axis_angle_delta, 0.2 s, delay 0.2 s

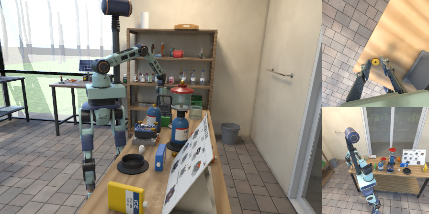R -186 562 27, 1 0 -100, 96 27 1, 36. Base. Camera 1715 -202 573, -90 36 -26, 37 93 3

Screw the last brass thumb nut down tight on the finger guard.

position: 0.0 0.0 0.0; gripper: 1.8
base: 0.0 0.0 0.0
